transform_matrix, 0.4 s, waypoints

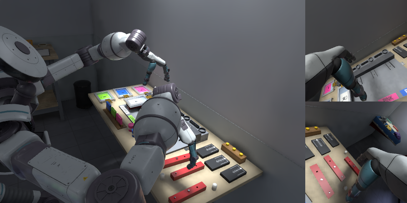R 646 -409 1024, -10 15 -98, 29 -94 -18, 119, tips 21 -14 152, 30 130 154, 6 130 155. L 784 -3 1170, 0 0 -100, -100 0 0, 119, tips 22 14 152, 30 -130 154, 6 -130 154. Base. Camera 189 -933 1616, 47 75 -46, 86 -51 4
right matrix: 0.951 0.293 -0.104 0.646 0.306 -0.940 0.152 -0.409 -0.053 -0.176 -0.983 1.024; gripper: 0.119; thumb: 0.021 -0.014 0.152; index: 0.030 0.130 0.154; middle: 0.006 0.130 0.155
left matrix: 0.000 -1.000 0.000 0.784 -1.000 0.000 -0.001 -0.003 0.001 0.000 -1.000 1.170; gripper: 0.119; thumb: 0.022 0.014 0.152; index: 0.030 -0.130 0.154; middle: 0.006 -0.130 0.154
base: 0.000 0.000 0.000

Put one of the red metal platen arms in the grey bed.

right matrix: 1.000 -0.012 0.004 0.641 -0.012 -1.000 0.001 -0.488 0.004 -0.001 -1.000 1.034
left matrix: 0.000 -1.000 0.000 0.784 -1.000 0.000 0.000 -0.003 0.000 0.000 -1.000 1.169
